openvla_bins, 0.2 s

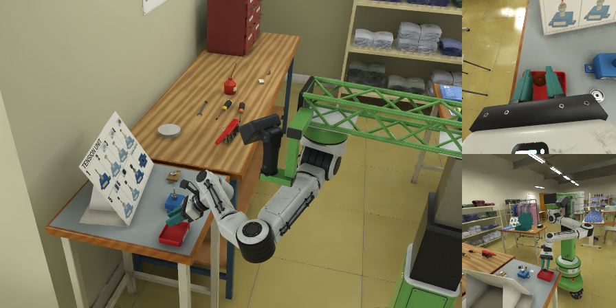R -214 234 1642, -79 48 37, 6 -54 84, 28. Base. Camera 1171, 3 -84 -54

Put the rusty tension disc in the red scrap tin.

128 140 135 128 128 128 53 128 128 128
